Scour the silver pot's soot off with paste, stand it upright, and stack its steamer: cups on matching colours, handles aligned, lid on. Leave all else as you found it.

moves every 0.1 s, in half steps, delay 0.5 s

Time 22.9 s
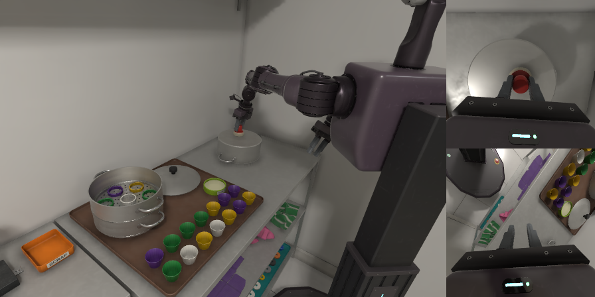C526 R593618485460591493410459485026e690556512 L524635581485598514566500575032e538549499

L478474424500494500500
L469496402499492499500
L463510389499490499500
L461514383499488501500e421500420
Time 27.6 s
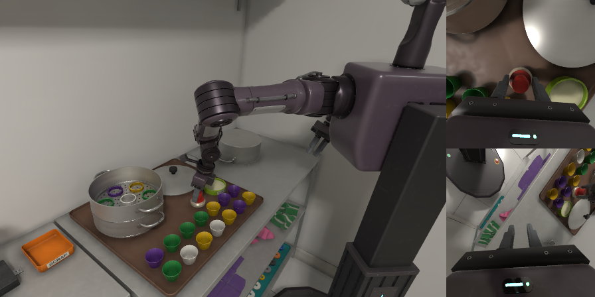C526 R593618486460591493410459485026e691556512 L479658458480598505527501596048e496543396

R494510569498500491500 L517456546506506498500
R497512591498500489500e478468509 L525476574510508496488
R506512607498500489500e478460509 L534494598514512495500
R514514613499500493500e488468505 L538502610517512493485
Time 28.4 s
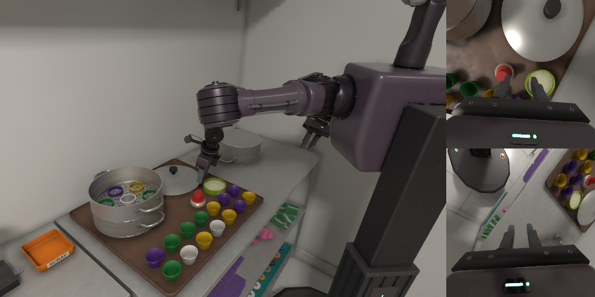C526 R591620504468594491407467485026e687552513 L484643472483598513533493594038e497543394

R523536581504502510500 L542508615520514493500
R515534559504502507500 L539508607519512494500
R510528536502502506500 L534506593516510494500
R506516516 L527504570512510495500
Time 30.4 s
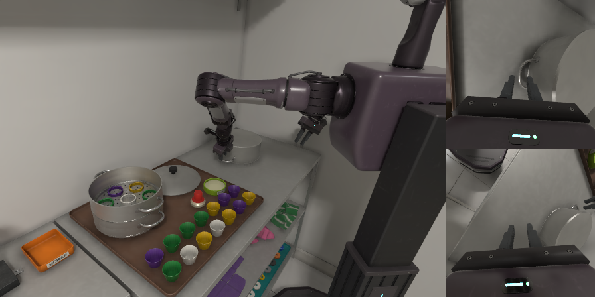C526 R599635548460591493410460486026e688553513 L504656539502589546551460576027e490548446

hold
hold
L499496496500502500500
L498496491500510500500
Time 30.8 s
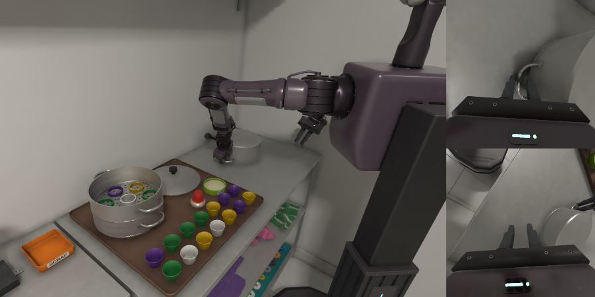C526 R599635548460591493410460486026e688553513 L504664543502589546552460576016e493552454

L500496484500520500500
L503496479500530500500
L507496478500536500500
L510496481500540500500
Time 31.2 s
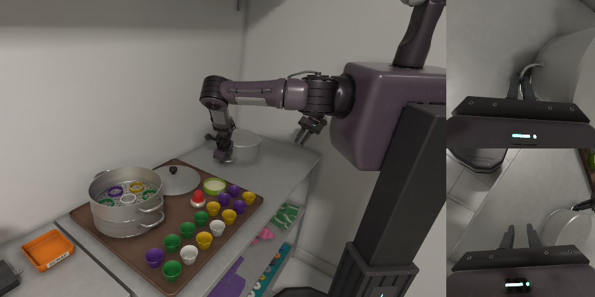C526 R599635548460591493410460486026e688553513 L505665544502589546553460575009e494552455

L512498484501542501500
L515498484501544501500
L518498484500544500500
L521496487501542499500
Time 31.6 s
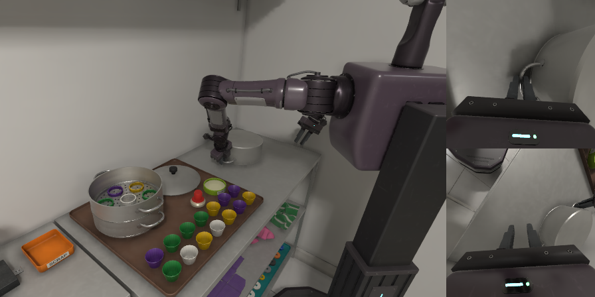C526 R599635548460591493410460486026e688553513 L504665541510589545563460566009e493551453

L522496489501540499500
L523496490501536501500
L522496494501530501500
L517496495501522501500
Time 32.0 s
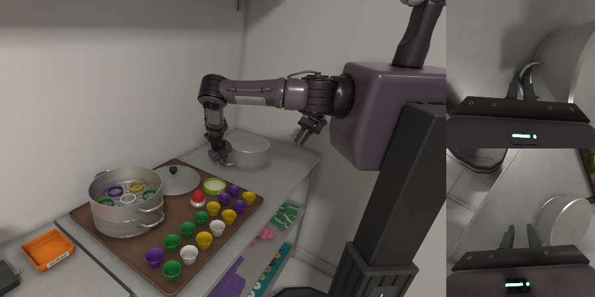C526 R599635548460591493410460486026e688553513 L506665538522589540580460545011e493551453

L512496495501516501500e505510509
Le502512506
L502498496501504499500
hold
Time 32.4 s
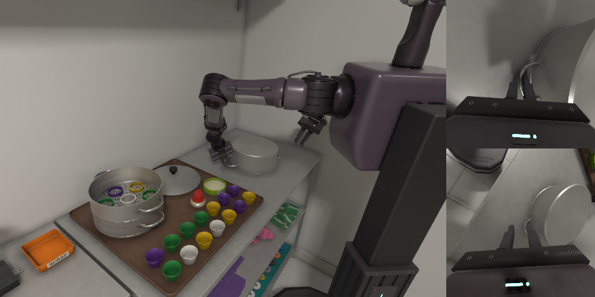C526 R599635548460591493410460486026e688553513 L511665536533589532589460520010e494550456

hold
R494512502500498500500 L501498499501502501513
R487530509500494500500
R479544516500492500500
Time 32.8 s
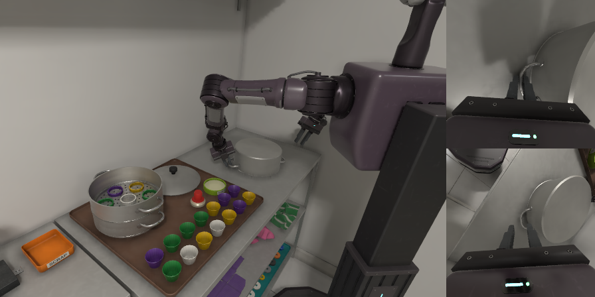C526 R599635548460591493410460486026e688553513 L512665536535589530590460515010e494551457

R473552518501490501500
R470556521501490501500
R470556521500490500500 L497500497
R472554517501492499500 L498502494494500500500
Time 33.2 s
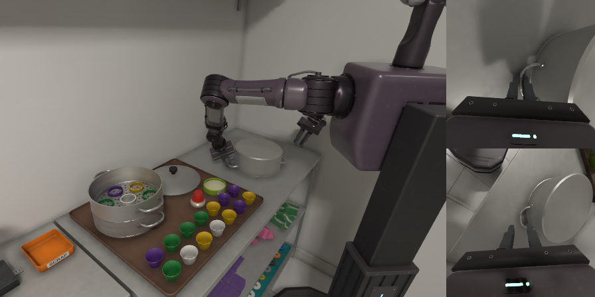C526 R597638549460592492410460484026e684554513 L512665536535589530590460515009e494552457

R477550513503494500500 L498502491485498498496
R481544506501496501500 L499502487478496496500
R485538498500498500491 L501504486475494496500
R488532492 L502502485477496499500
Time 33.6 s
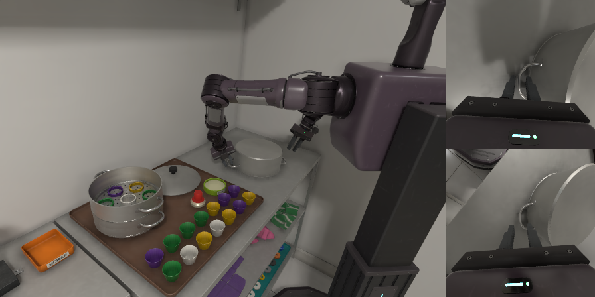C526 R591651554461591489412459477026e669560512 L513664536535589530590459514022e494551457

R492522491 L502502485483496499500
R499508493
R502500493
L503498500499500499500
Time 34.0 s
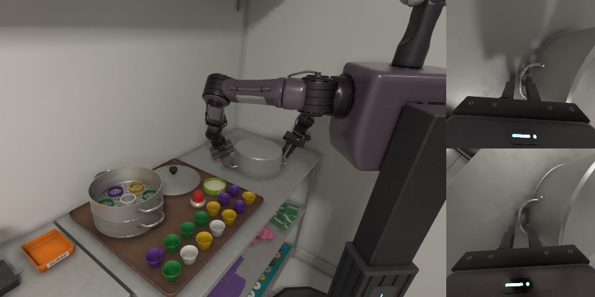C526 R586661556461591488413459474026e656564509 L512664535538590520589458520022e496551461

R506498495501500501482 L503498500499500499482
hold
R506496498500502500500
hold
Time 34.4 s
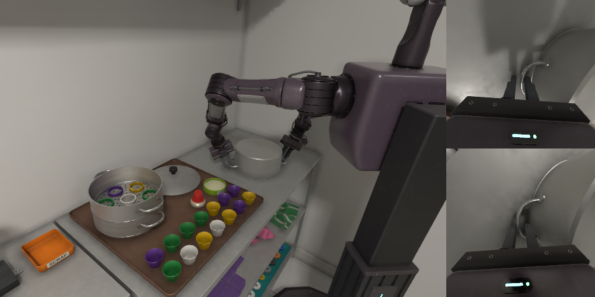C526 R583665556461591488412460473018e648567505 L512665533538592512588460526018e498552465

hold
hold
R506480495499504501500 L502482496
R506460492497504505500 L502464496503500495500
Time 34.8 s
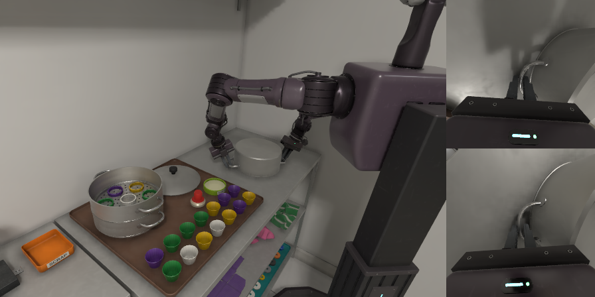C526 R583665555461591488413459472012e648568505 L513665534539591512587459526010e498552465

R505442493494504521500 L506444498508500479500
R502432487489502536500 L508432491511500464500
R494426476486502550500 L506428473513500451500
R486426459482500558500 L503428455516500443500
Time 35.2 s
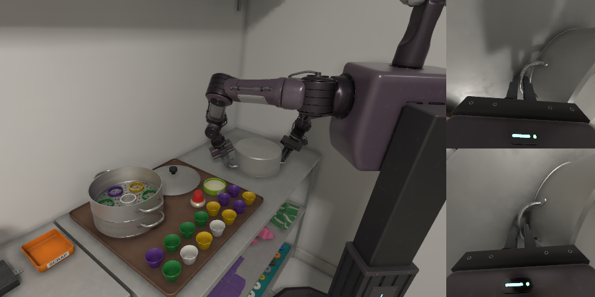C526 R583665555461591488413459473012e648568505 L513665534539591512587459526010e498552465

R478424442481498560500 L501428435521498439500
R475422432481496560500 L499426423522498440500
R474428435484496554500 L500432428520500447500
R479440446484498546500 L504444441518500457500
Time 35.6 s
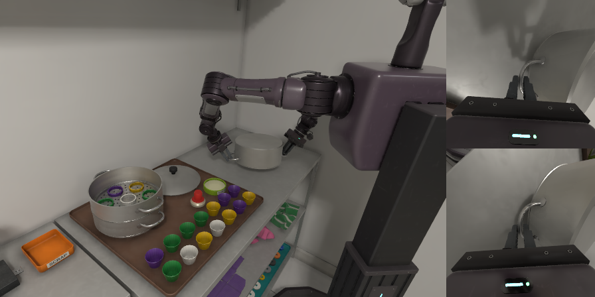C526 R583653554444581482422442476011e664565510 L513653533556581518577441524011e495550459

R486456459487498533500 L505458458513500467500
R488468471490498525500 L506470471510500475500
R489472475490500519500 L507476478510500481500
R489476475490500516500 L507478478508500482500
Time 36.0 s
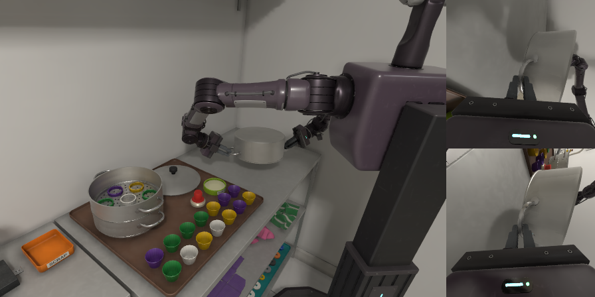C526 R579637540415543470460410485010e686576506 L511637517585543531540410515010e489552439

R490478474492498515500 L509480476507500483500
R490478474489498515500 L507482475504500483500e507536486
R489478470482500513500 L507482472498498480500
R488480468474500510500 L505482466489496475500
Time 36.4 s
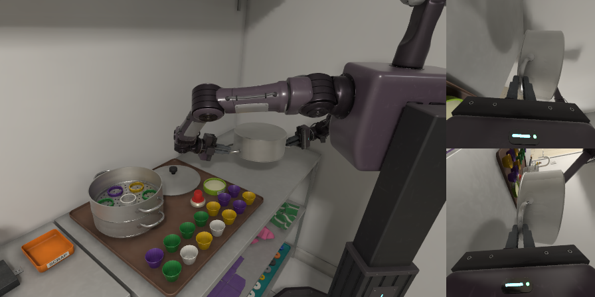C526 R577630534409523466479403492009e690581502 L510630509591523534521403509010e489554431

R485484465456500501500 L502486463472496471500
R487486467441500493500 L502490466455494467500
R487490474436500485500 L503492476447494470500
R491492484436500479500 L504494486441496472500
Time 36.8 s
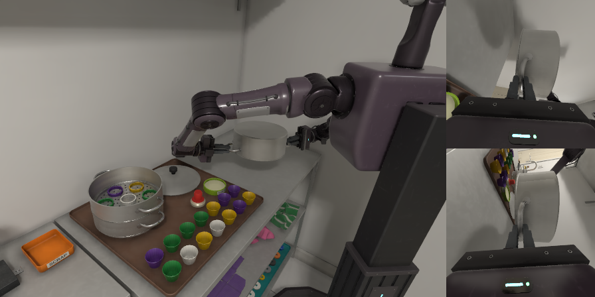C526 R576627530407512464488401498009e690584501 L510627505593513535511401508009e490557427

R492494494435500477500 L506494498439498474500
R494496500435498477500 L507496505439500476500
R493494501436498476500 L507494507439500476500
R493492501435498475500 L505494509439498476500
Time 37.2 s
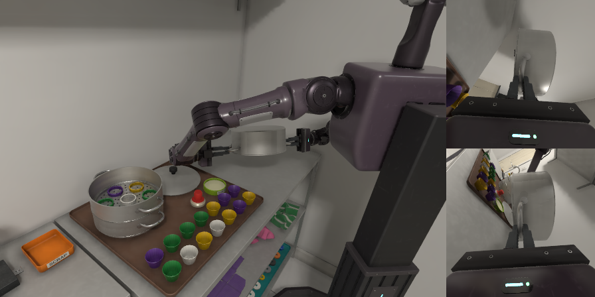C526 R574625525407502463486406532009e689589497 L509625498593502537488407534009e491563420

R494494502435500475500 L505496509439498476500
R494494502436500476500 L505496509439500476500
R494494502436498476500 L508496509441500475500
R494492502436498476500 L506496510441498475500
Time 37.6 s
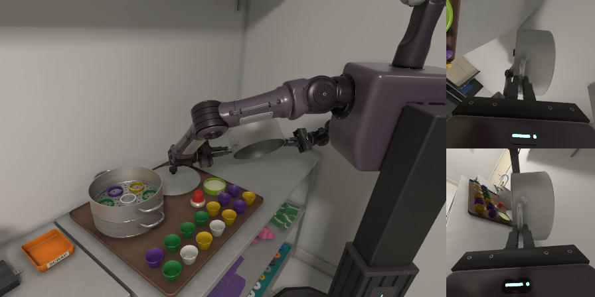C526 R574625525407500462471436571009e686592495 L508624498593501538471437572009e491562419

R494492502436500476500 L506496510439498476500
R494494502436500476500 L507496507439500476500
R496494501436498476500e469484514 L507496507439500476500
R494492502436498476500 L508498509439500476500
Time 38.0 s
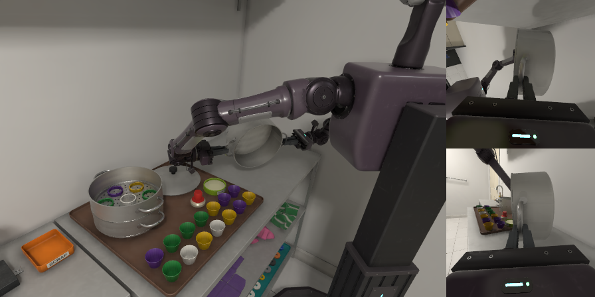C526 R573625527407501462462490592009e679592496 L508624500593500538462491592009e491561423

R494492502436500476500e478482514 L506498510439500476500
R494492502436500476500e484482512 L508496509438500475500
R497492503436498476500e484480515 L508496509439498474500
R494492502436498476500e478480514 L508498509441498475500
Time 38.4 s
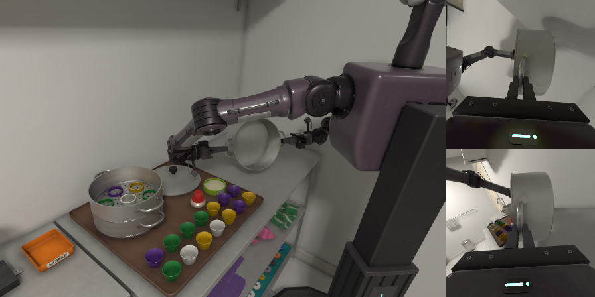C526 R572625529407501462465535587009e675592497 L507624502592500538464536586009e491561425

R494492502436500476500e475482511 L506498510439500476500
R494494502438500475500e475480511 L506498510440500478500
R496498504445500474500 L508504512446498481500
R497504505459500475500 L508510512455498492500
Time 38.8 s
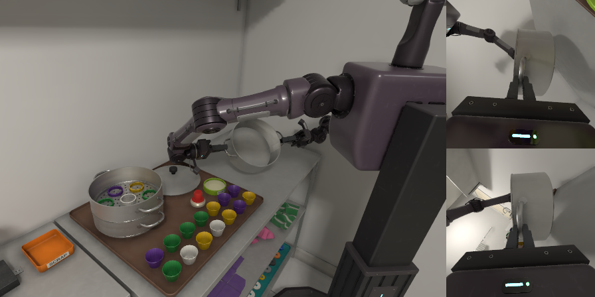C526 R572625532407500462476577559009e673589499 L507624504592501538476578558009e491561428

R495518507481500472500 L506524513468498509500
R496534504499500466500 L505538512478498527500
R496552498513500457500 L505556506482500540500
R500562494519500452500 L506566500481500548500
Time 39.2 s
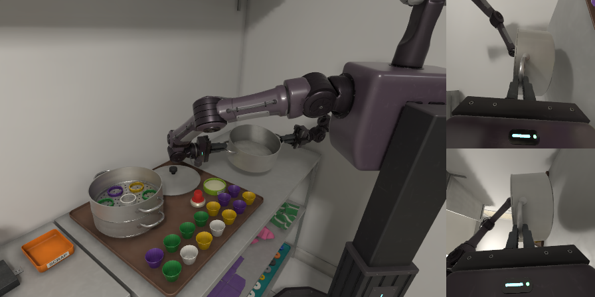C526 R571625534408502462497599513009e669584501 L506625507592502539494599511009e491562432

R503558495518500454500 L506564498483500547500
R503552495516500464500 L504558496483500539500
R502542493510500478500 L503546497489500523500
R500530494506498489500 L503532497494500511500
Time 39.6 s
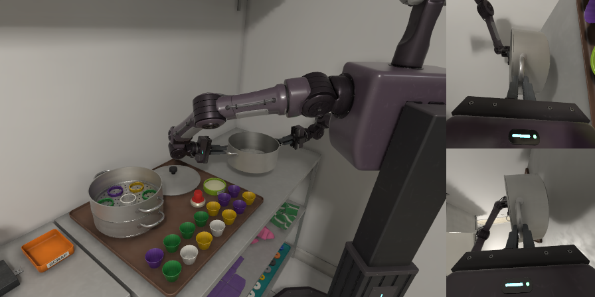C526 R571634537411525463523597510009e666582503 L506634509590524537478597490009e490558433

R500514497 L504516499
R502502496
hold
L506502498501500501500
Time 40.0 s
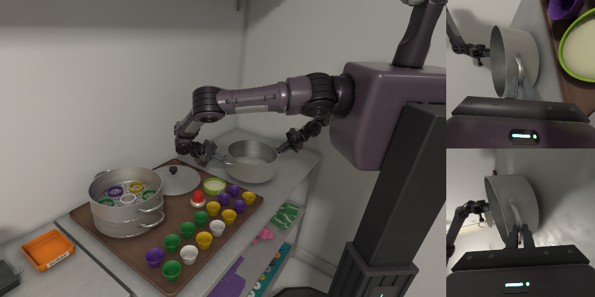C526 R571646537421551467548586519009e666583502 L506646509579551533452586481009e489556434

hold
hold
L503498497500500500500
hold
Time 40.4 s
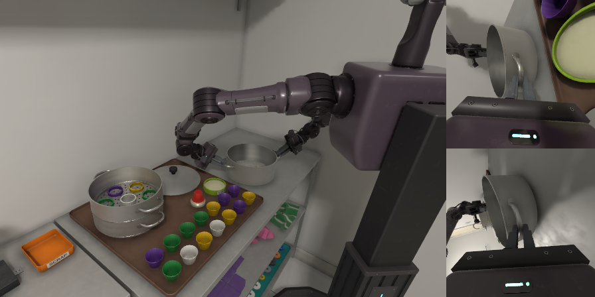C526 R571648537422553467549585519010e664582502 L506648509579553532451585479009e490556435

hold
hold
R502498496503500500518 L503498497500500500519
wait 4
R503498495
R504496496 L503496497501500501500
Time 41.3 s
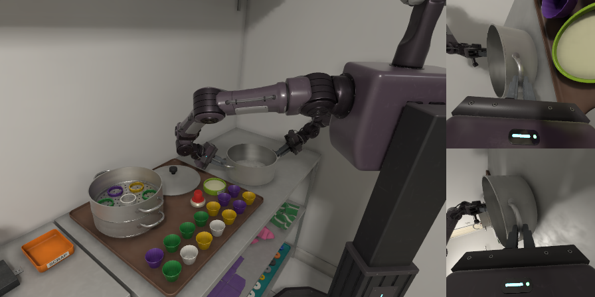C526 R571648537422553467549585519010e665582502 L506648509579553532452585479009e490557435

R518486503 L492490491
R535476506 L478480484
R545472500499502501500 L473464484
R547470490497506503500 L477450486
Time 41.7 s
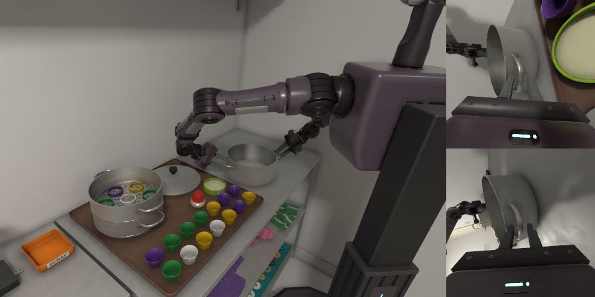C526 R571649537422553467549585520028e665582502 L506648509579553532452585479028e490557435

R553468475497514505500 L489438491500502503500
R559466464494524508500 L502430496501502504500
R569464460492530509500 L508432503501506507508
R583458458491534511500 L512442511502514517500
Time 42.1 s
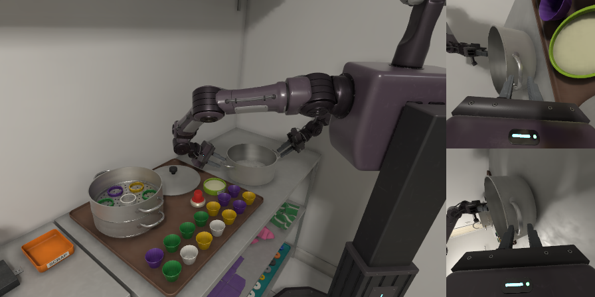C526 R576645538422553468549585520028e672584502 L501644507578553533451585479028e489554434

R596456461489538512500 L517452519501522526517
R607454461488538511500 L522458525502528536500
R611456463487536509500 L522462528502534541523
R600464468487530509500e577480397 L518466527502532538500
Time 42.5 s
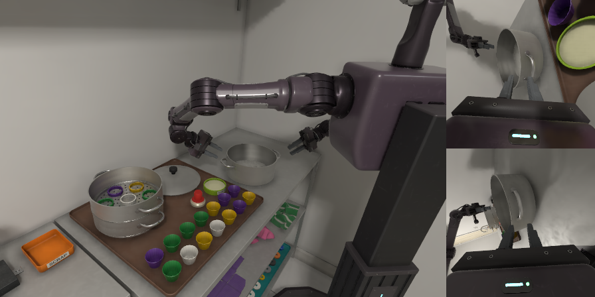C526 R587639533416549477548587510028e689593494 L499632506577555532449584480028e488549430

R589472474488526508500 L517472525502526533500
R585476478490524506500 L514476525501524531510e505484539
R586478480488526505500e561442424 L515480526501526531500e507472544
R589480480488526505500e557430426 L515482529502526533500e508468546
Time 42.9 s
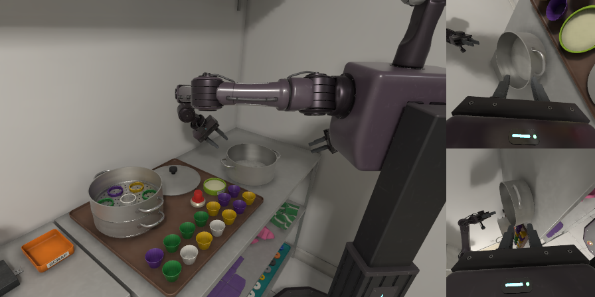C526 R612628524409542501541590488028e721597463 L503620512565574517426567495055e488547434

R592482480487526506500e536444420 L517486528502526533500e511468546
R595488480486528505500e503480404 L516490531502526533500e514472549
R596492482483530502500e484496400 L518494535502526533500e518474554
R606502484477538501500 L520502538504526534500e523468557
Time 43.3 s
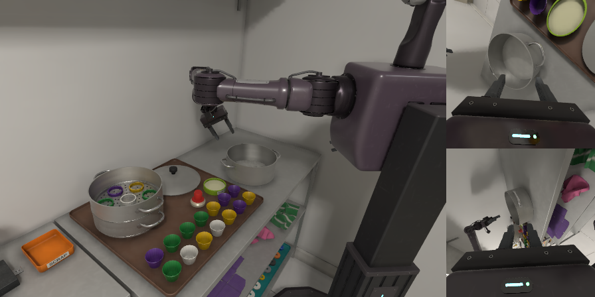C526 R629623519409539514535590474028e732592449 L505616518550586508413549510065e489545440

R618514486472548501500 L521508542503528537500e531460563
R611530490470552500500e445520410 L516508536502526533500e533466559
R592542496472550498500e429546432 L513504526501518523500e527474543
R561544500477540499500e442542458 L506504513502508511500e517482522
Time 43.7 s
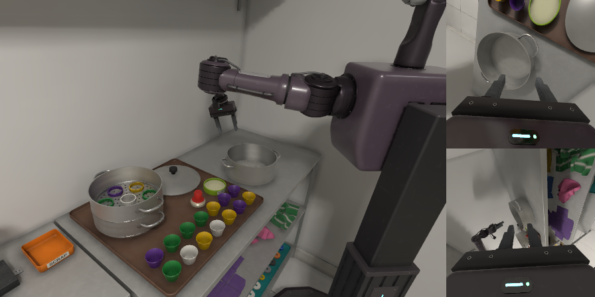C526 R650620516412539528525587458028e740580429 L509613525527596501408526529065e491538450

R533540501486528499500
R516526500493516498500
hold
R500502497
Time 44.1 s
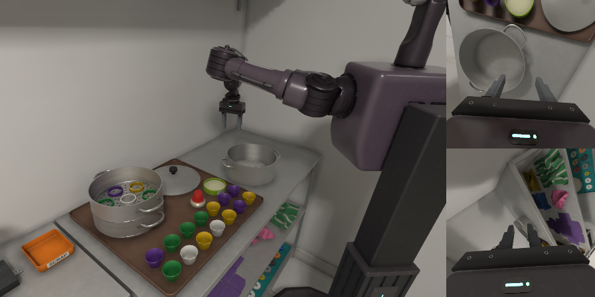C526 R676625514429549550504574433028e728583404 L513615534501600499412501548065e498530464

hold
hold
hold
R499498499
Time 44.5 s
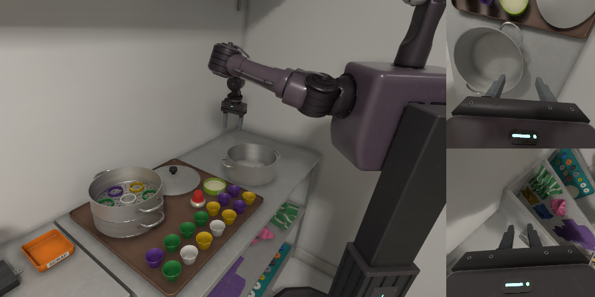C526 R681631514436553556495570428028e723586401 L513615535500600500413500549065e499529465

R496498498 L497498497
hold
hold
hold
B498503505
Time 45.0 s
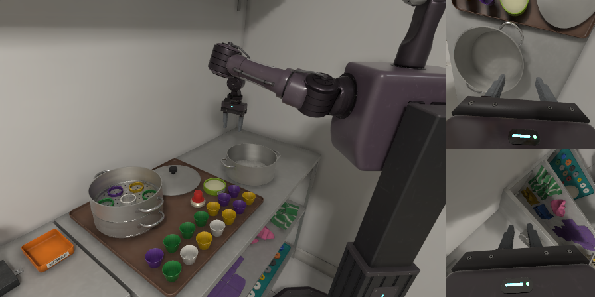C526 R681631514436553556495570428028e723586401 L513615535500600500413500548065e499529465

B492511517
B485521532
L491500490 B478530545
B472536556
